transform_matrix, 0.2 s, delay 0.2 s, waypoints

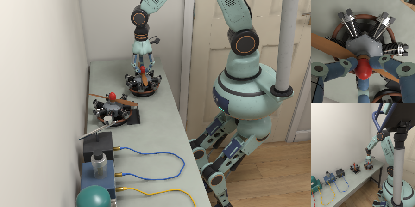R 373 -158 919, -1 0 -100, 19 98 0, 21, tips 0 -18 146, 17 9 146, -16 10 146. Base. Camera 762 1075 1618, -28 -77 -57, -94 35 0
matrix: -0.981 0.194 -0.008 0.373 0.194 0.981 0.001 -0.158 0.008 0.000 -1.000 0.919; gripper: 0.021; thumb: 0.000 -0.018 0.146; index: 0.017 0.009 0.146; middle: -0.016 0.010 0.146
base: 0.000 0.000 0.000

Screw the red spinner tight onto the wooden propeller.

matrix: -0.391 0.921 -0.004 0.373 0.921 0.391 0.007 -0.158 0.008 -0.001 -1.000 0.921; gripper: 0.007; thumb: 0.000 -0.008 0.141; index: 0.002 0.002 0.138; middle: -0.001 0.001 0.138
